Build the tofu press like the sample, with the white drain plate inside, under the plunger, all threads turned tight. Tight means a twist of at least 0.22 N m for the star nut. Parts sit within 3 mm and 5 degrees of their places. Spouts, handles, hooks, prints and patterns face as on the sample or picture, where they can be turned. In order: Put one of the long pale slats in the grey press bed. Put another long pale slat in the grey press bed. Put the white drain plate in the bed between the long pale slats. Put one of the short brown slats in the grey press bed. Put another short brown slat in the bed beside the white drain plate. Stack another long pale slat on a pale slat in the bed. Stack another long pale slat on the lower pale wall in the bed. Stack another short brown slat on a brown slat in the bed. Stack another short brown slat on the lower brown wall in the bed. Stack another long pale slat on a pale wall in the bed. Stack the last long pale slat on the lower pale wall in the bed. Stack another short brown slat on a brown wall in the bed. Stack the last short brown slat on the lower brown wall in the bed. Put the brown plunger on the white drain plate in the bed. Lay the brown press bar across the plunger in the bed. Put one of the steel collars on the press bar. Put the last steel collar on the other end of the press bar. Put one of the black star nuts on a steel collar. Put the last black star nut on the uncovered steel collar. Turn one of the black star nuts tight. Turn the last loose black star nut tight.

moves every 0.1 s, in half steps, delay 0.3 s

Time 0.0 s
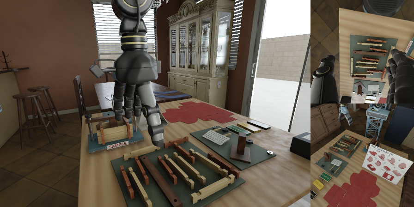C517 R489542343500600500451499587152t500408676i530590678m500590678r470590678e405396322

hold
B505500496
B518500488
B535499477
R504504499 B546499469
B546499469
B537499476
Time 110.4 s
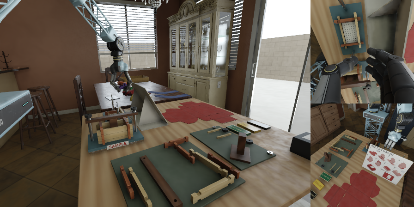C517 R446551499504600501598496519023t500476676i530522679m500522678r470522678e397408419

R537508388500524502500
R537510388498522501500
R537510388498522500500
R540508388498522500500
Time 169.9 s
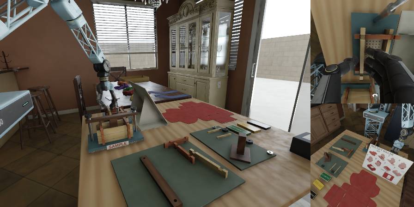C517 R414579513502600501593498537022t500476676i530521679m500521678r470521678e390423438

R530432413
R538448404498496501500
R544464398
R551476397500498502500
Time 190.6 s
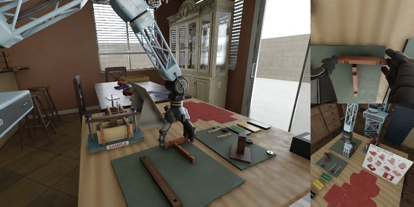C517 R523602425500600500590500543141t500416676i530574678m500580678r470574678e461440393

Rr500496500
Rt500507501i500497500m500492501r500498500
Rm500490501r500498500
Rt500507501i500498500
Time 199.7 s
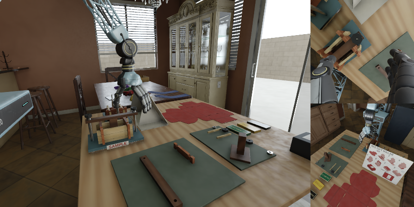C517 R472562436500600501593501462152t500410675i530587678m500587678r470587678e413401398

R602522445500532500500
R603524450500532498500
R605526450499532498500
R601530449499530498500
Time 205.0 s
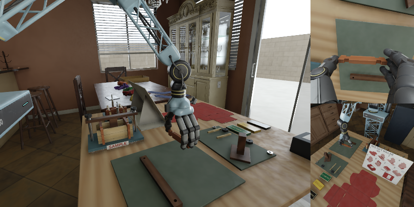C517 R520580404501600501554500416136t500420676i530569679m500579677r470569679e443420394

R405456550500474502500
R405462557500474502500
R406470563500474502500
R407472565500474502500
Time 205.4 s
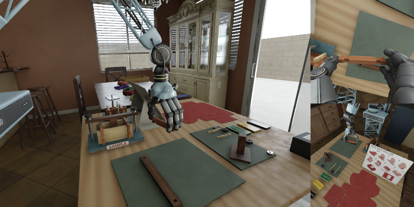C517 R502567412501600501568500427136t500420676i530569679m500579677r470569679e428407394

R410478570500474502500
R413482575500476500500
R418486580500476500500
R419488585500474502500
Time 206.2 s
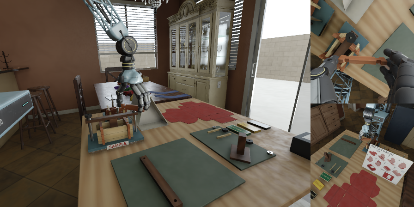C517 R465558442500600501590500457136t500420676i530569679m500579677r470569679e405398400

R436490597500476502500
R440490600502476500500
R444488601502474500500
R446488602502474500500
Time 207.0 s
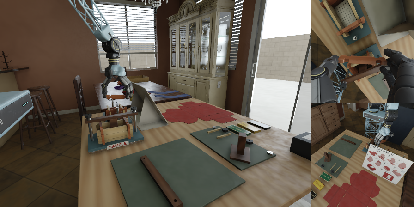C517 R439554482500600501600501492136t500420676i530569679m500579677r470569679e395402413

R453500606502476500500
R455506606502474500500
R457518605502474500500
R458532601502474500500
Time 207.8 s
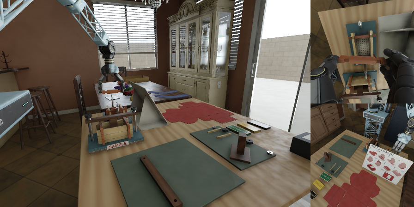C517 R420557525498600501596501528136t500420676i530569679m500579677r470569679e392421436

R499570504
R500548498
R502524499502500500500
hold
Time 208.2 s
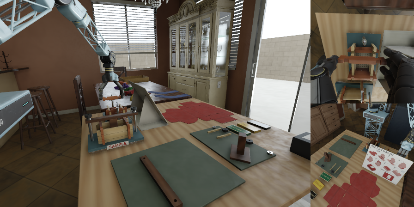C517 R417574533499600501592501539136t500419676i530569679m500578677r470569679e394433445

hold
hold
hold
R502502499
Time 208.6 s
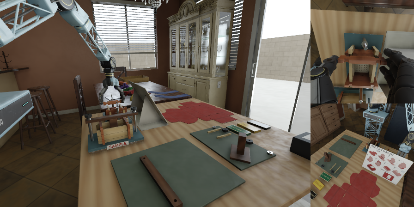C517 R417578533498600501592501539136t500419676i530569679m500578677r470569679e394434446

R502506500498500500500
R504508501
R504508501498500500500
R502506499
R500506498
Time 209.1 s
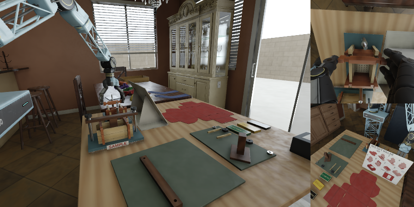C517 R417579533499600501592501539136t500419676i530569679m500578677r470569679e394435447

R500508500
R500510500
R500510500
R500510500
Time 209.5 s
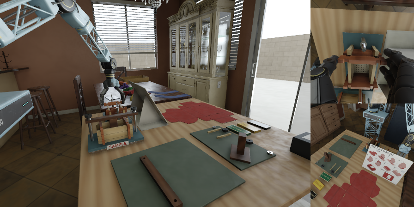C517 R418581533499600500592501539136t500419676i530569679m500578677r470569679e395436447

R500510500
R500510500
R500508500
R500508498
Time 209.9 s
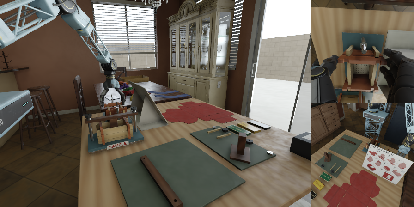C517 R418583533499600500592501539136t500419676i530569679m500578677r470569679e395438448

hold
hold
hold
R500504500t500503501m500495501
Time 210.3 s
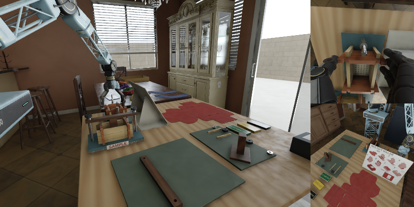C517 R418584533499600500592501539136t500419676i530569679m500578677r470569679e395438449

Rt500501500m500500501
Rt500499500i500501500m500501500r500501500
R500500498
R500496498t500498500i500502500m500500501r500502500
R500492500i500502500m500501500r500502500
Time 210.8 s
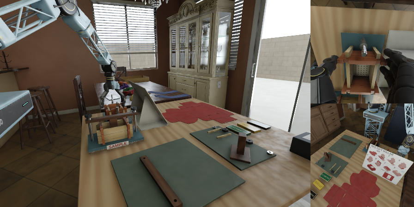C517 R418585533499600500592501539138t500419676i530569679m500580677r470569679e395439449

R500476500t500495500i500506500m500504500r500506500
R500462500t500494500i500512500m500506500r500513500
R500456498t500494500i500512500m500506501
R499462498t500498500i500510499m500502501r500510499
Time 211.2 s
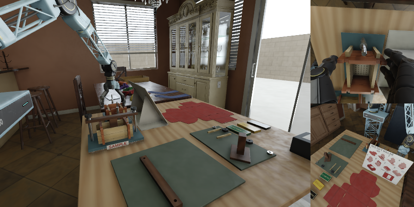C517 R418583533499600500592501539142t500416676i530572679m500581677r470571679e395438448

R500476500
hold
Ri500501500
Rm500499500r500501500
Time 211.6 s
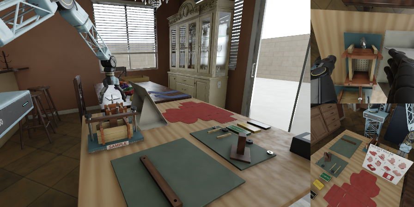C517 R418576533499600500592501539152t500412676i530584678m500587678r470584678e394433445

R499496498t500504500i500498500m500498500r500498500
R500480494t500507500i500494500m500495500r500495500
R499462487t500510500i500491500m500492500r500491500
R500440469500504500500t500511500i500490500m500490500r500490500
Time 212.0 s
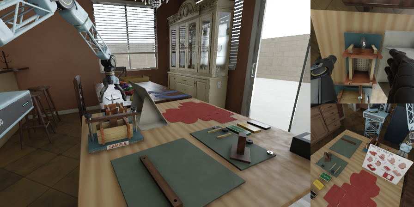C517 R418576533499600500592501539150t500412676i530585678m500585678r470585678e394433445

R501430447500506500500t500509500i500489500m500489500r500489500
R509432424500510500500t500507500i500489500m500489500r500489500
R515442407498512500500t500505500i500488500m500489500r500489500
R524458397498512501500t500505500i500488500m500489500r500489500
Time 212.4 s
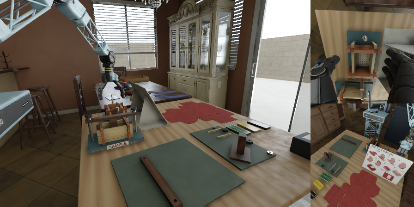C517 R418565527499600501593501537127t500424676i530574678m500574678r470573678e392424439

R527468393498512501500t500507500i500488500m500488500r500489500
R536478391498512501500t500508500i500489500m500488500r500488500
R539486392498512500500t500509500i500489500m500488500r500488500
R546494392498512500500t500509500i500488500m500488500r500488500
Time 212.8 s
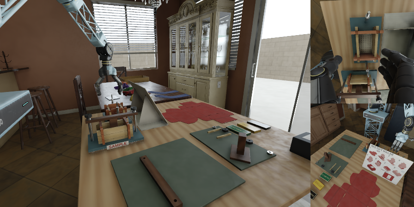C517 R421556510499600501595501531111t500429676i530561678m500563678r470562678e392413428

R549498395498512500500t500510500i500488500m500488500r500489500
R554500398500512500500t500510500i500488500m500488500r500488500
R558504401498512500500t500511500i500488500m500488500r500488500
R564506403498512501500t500510500i500495500m500490500r500495500
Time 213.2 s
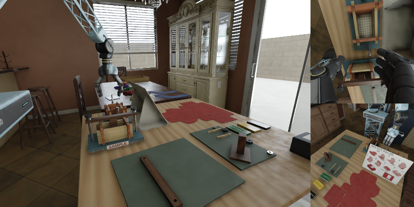C517 R431554485499600501598501521085t500439676i530546678m500547678r470546678e394401412

R567508406498512501500t500510500i500495500m500495500r500495500
R572508411500512500500t500511500i500497500m500496500r500496500
R575508414500512500500t500512500m500498500
R581506417498512500500t500503500i500499500m500499500r500499500
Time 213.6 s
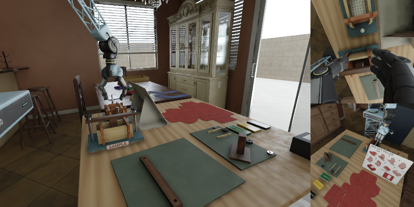C517 R443555465499600500599501513062t500450676i530537678m500535678r470537678e399398403

R586506421498512500500t500506499i500495499m500496499r500496499
R588508427498512500500t500502500i500499500m500499500r500499500
R592508430500512498500t500505500
R597508436500512498500t500505499i500499500m500499500r500499500
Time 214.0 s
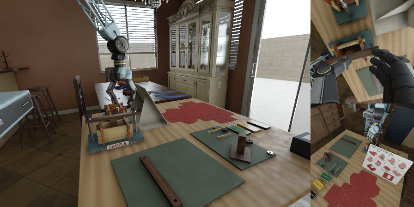C517 R457556450499600500600501505052t500459676i530534678m500534678r470534678e405397398

R598506438498512500500t500512498i500495499m500495499r500495499
R601508443498512500500t500502500i500501500m500501500r500501500
R602508447500512500500
R603508450500512498500
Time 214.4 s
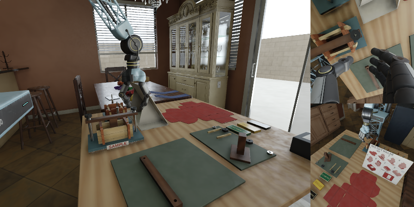C517 R479558435499600500600501495044t500465675i530531678m500531678r470532678e417400393

R604506454500512498500
R605506458499512498500
R609506461499512498500
R610506464500512500500
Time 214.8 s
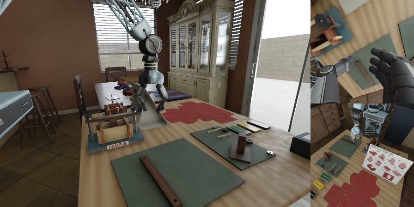C517 R500559425499600500599501487045t500465676i530533678m500533678r470533678e428406391

R610506466500512500500
R612508466500512498500
R611508470500512498500
R610506472500512498500
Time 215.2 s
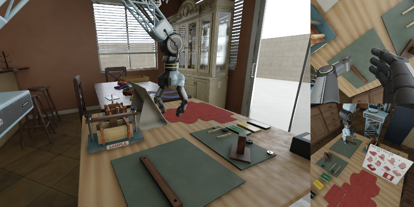C517 R523561417498600500598502479045t500465676i530533678m500533678r470533678e441415389

R612506473500512498500
R612506474500512498500
R613508477500512498500
R613508477500512498500
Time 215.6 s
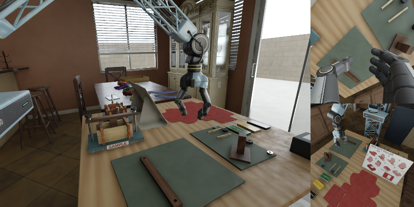C517 R543562412498600500596501471045t500465676i530533678m500533678r470533678e450424388

R611510476499512498500
R604512479500512498500
R598518481500510498500
R589526483500510498500
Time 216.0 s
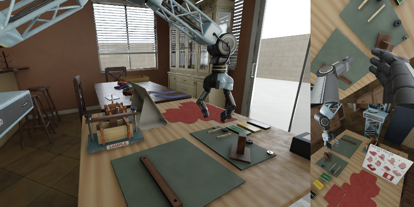C517 R569564406498600500593501462045t500465676i530533678m500533678r470533678e467444386

R580538485501510496500
R558544490501508496500
R533542494500506498500
R513528499
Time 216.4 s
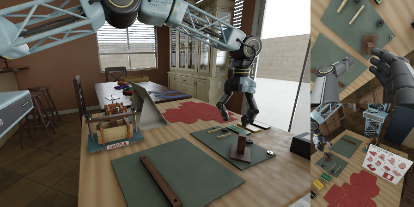C517 R587569403499600500589501455045t500465676i530533678m500533678r470533678e478468382

hold
R500502500
hold
hold
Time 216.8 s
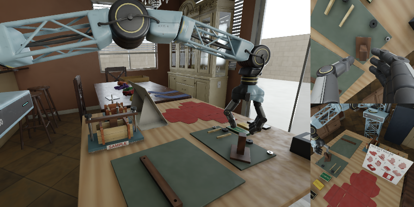C517 R591575402499600500588501453045t500465676i530533678m500533678r470533678e481478380

hold
R501516496
R501532494499498498500
R503544495
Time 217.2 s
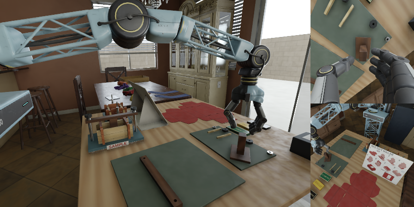C517 R591575402499600500588501453045t500465676i530533678m500533678r470533678e481478380

R502540499
R500534500
R500528500
R500514500
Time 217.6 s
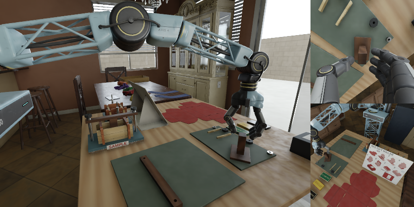C517 R592582401500600499589499454045t500465676i530533678m500533678r470533678e482481380

hold
hold
hold
Rt500504500i500497500m500497500r500497500
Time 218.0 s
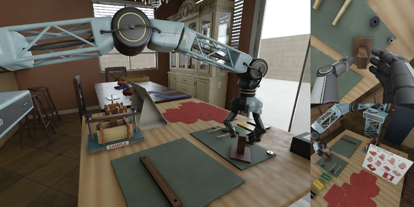C517 R592586401500600499589499454045t500465676i530533678m500533678r470533678e482484381

Rt500507500i500493500m500493500r500493500
Rt500510500i500490500m500490500r500490500
Rt500512500i500488500m500489500r500488500
Rt500512500i500488500m500488500r500488500
Rt500506500i500496500m500496500r500496500
Rt500502498i500501499m500499499r500501499
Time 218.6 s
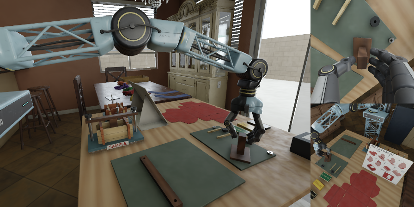C517 R592586401501600499589499454032t500471676i530526678m500526678r470526678e482483381

Rt500505497i500502499m500496498r500501499
Rt500508496i500500499m500495498r500499499
hold
Rt500508497i500497499m500493498r500497499
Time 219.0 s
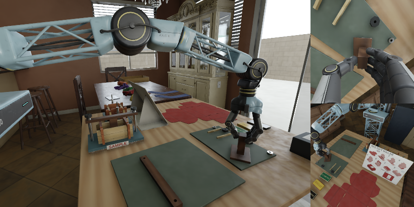C517 R592586401501600499589499454025t500476676i530520678m500524679r470520678e482483381

Rm500492498r500497499
Rt500507498
hold
Rm500491497r500499500
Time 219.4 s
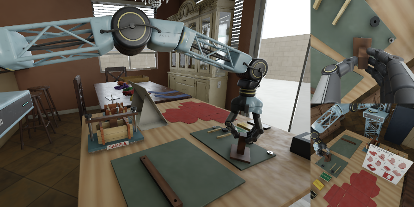C517 R592586401501600499589499454024t500477675i530519677m500524678r470519677e482483381

hold
R500496500
R498480500
R494458499
R483430494
R470414488500498500500
R452412486500494500500
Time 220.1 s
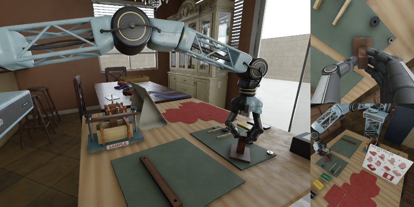C517 R592585401500600499589499454023t500477675i530518676m500524678r470519677e482482381

R439420487500490502500e449384522
R427430488500488502500e439388538
R417434487500488502500e432388532
R404438488500488500500
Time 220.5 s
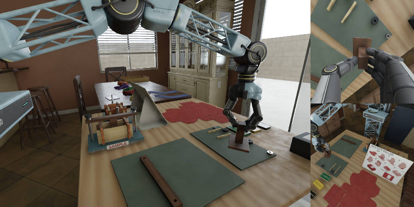C517 R584568399501600500590499456023t500478675i530518676m500524678r470519677e474457382

R397444491500488500500
R391454499500488502500
R388462503498488501500
R386466509498488501500
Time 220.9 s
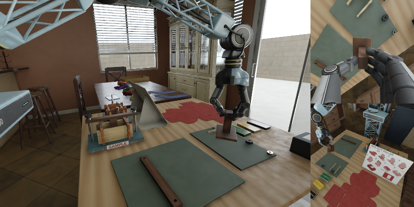C517 R567555396502600500593499464023t500478675i530518676m500524678r470519677e459433386

R386470512500488502500
R387474521500488502500
R388480526500488502500
R388482534500488502500
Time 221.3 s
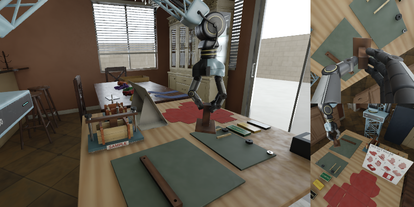C517 R544547397502600500596498472023t500478675i530518676m500524678r470519677e443414385

R389484540500488502500
R392486545500488502500
R394488552500486502500
R397488557498486501500
